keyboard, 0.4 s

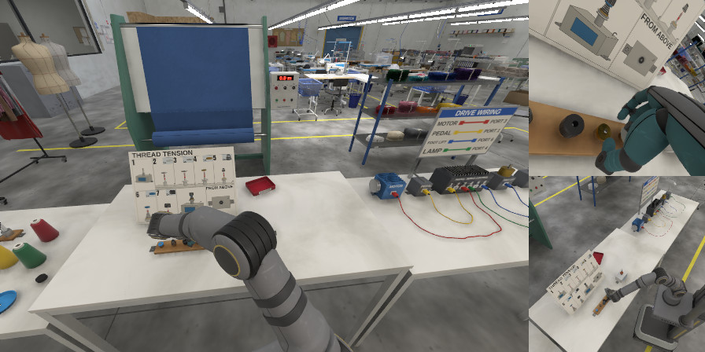R -240 599 461, 0 100 0, 43 0 90, 19, tips 14 18 90, 14 61 91, 5 37 62. Base. Camera 635, 0 57 82, 100 0 0

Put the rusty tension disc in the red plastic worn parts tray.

> d65 r40 w14 e3 middle 0 0 1
